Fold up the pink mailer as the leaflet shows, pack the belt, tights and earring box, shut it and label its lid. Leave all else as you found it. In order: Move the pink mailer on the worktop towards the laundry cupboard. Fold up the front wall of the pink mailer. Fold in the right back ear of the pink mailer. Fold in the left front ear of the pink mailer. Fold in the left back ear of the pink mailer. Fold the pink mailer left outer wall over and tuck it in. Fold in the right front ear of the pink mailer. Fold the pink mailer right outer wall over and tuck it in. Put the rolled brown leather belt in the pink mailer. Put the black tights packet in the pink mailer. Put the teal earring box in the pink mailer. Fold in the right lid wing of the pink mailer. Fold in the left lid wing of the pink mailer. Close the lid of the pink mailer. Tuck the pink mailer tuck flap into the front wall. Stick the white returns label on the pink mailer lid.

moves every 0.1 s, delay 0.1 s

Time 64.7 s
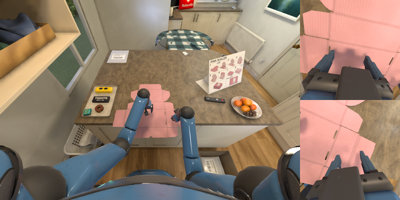C552 R548678349499590543581476553060e553656250 L491684365500599511600500500094e462644286 E500552

R485494475506484495500 L500500500
R485494474506484495500
R485495474506484495500
R486495474506484495500
R485495474507484495500
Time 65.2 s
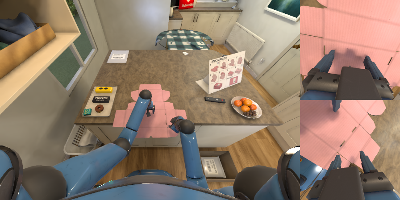C552 R540675335493584553559461571060e555655231 L493685364500599510600500500094e463644286 E500552

R484496474507484495500
R482498475506484495500
R480501478506484495500
R478507482507484495500
R477513486506485496500
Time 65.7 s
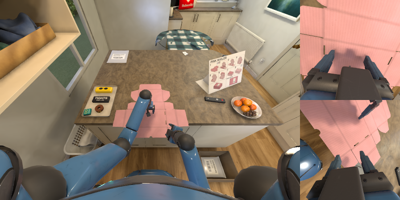C552 R529674321483578560528445579060e565650211 L493685364500599510600500500094e463644286 E500552

R477517492503491498500
R477520497501497499500
R477521499501499500500
R480520500
R488512500
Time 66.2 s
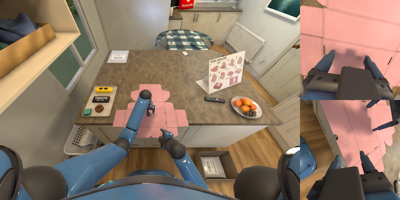C552 R516684318479576562517440579060e572650215 L493685364500599510600500500094e463644286 E500552

hold
R499500499
R500500499
R500501500 L500501500
R501504504 L500506500
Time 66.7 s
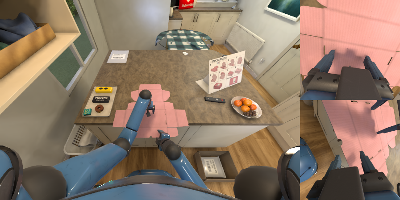C552 R514687318478575562517440579060e572650216 L493685364500599510600500500094e463644286 E500552

R501508508 L501512500
R501511510 L501516500
R501509510500499500500 L500516500
R502501510 L500515500
R502491512
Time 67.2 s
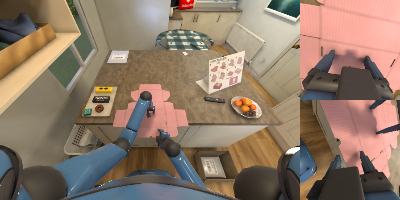C551 R515691323478575562516440579060e568651219 L494688366500599511600500500094e463644287 E500552

R501479512 L499515500499500500500
R501470511
R501467515498500500500
R501469520497500500500
R503473527497500500500
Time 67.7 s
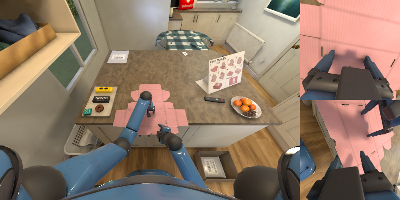C551 R516677328477577560516442580061e562654226 L494688366500599511600500501094e463644288 E500552

R504479531496499500496
R503487534495499500500
R501495536495499500483
R500505536495499500500
R499512534496499500481
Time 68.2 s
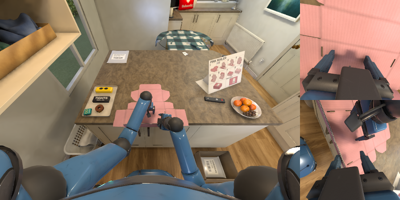C551 R516670343476582552514450585049e553656246 L494688366500599511600500501094e463644287 E500552

R499515525
R499516515500500500497
R500516510
R500518510
R500522510 L500515500499500500500
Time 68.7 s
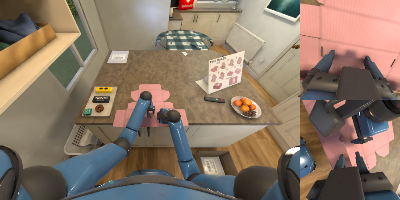C551 R516676352475583550513451586035e551656252 L494688366500599512600500501094e463644288 E500552

R500526510
R500524509
hold
hold
hold
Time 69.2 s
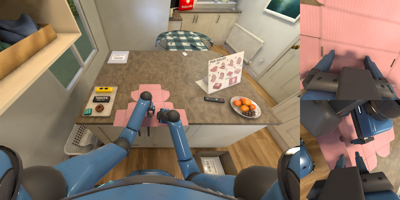C551 R516678354475582551513451586033e551656253 L494688367500599512600500501094e463644289 E500552

hold
hold
hold
hold
hold
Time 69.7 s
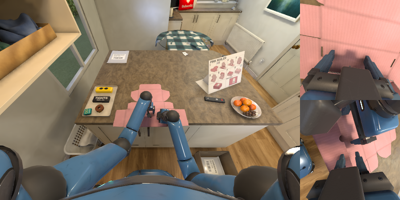C551 R516680354476583551513451586033e551656252 L494688366500599511600500501094e463644288 E500552

hold
hold
hold
hold
hold
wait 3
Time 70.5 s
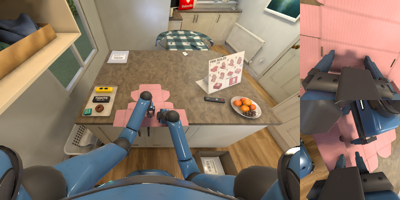C551 R516680354475582551513451586033e551656252 L494688366500599511600500501094e463644288 E500552

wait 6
R500495496
R500480489
R500474482497500500500
R500473476496499500500 L499513499
R500474474494498500500 L499502500
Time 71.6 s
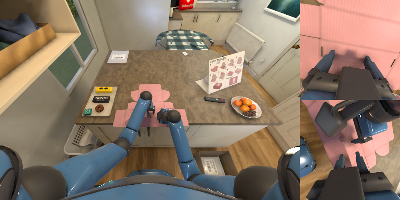C551 R516671347476584549513453587035e552656250 L494688366500599511600500501094e463644287 E500552

R502475477493498500525 L500491499500502500496
R513479490495500501500 L503489498501513499500
R526486503496503502500 L507493495502524498500
R532491510491509507500 L508498492502528498500
R532495514485516512500 L508500493502529498500
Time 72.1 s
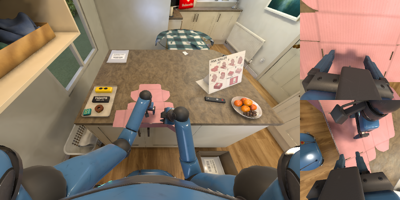C552 R524660341474588540516463591043e552655255 L495685363504599511597499476094e463645284 E500552

R531500519483520514500 L508500494502529498500
R529505522483520515500 L508500495502529498500
R527508522483520515500 L508501494502529498500
R526509522484520515500 L508500492502529498500
R525509523484520515500 L508499492502529498500
